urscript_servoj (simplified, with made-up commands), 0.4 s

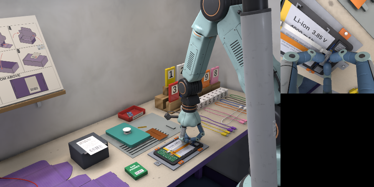R joints 12 20 131 6 20 65, 323 -76 817, 0 0 -100, 12 -99 0, 14, tips 0 -15 131, 13 7 131, -13 8 132. Torso joints 230. Base. Camera -255 700 1426, 69 -62 -37, -68 -73 -5
servoj([0.2122, 0.3432, 2.2949, 0.1082, 0.3405, 1.1382])
rq_move(230)
set_thumb([0.000, -0.015, 0.131])
set_index([0.013, 0.007, 0.131])
set_middle([-0.013, 0.008, 0.132])
set_torso([0.230])
set_base([0.000, 0.000, 0.0000])

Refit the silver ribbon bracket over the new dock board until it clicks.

servoj([0.2105, 0.3449, 2.2962, 0.1020, 0.3377, 1.1459])
rq_move(206)
set_thumb([0.000, -0.025, 0.134])
set_index([0.018, 0.011, 0.133])
set_middle([-0.019, 0.011, 0.133])
set_base([0.000, 0.000, 0.0001])
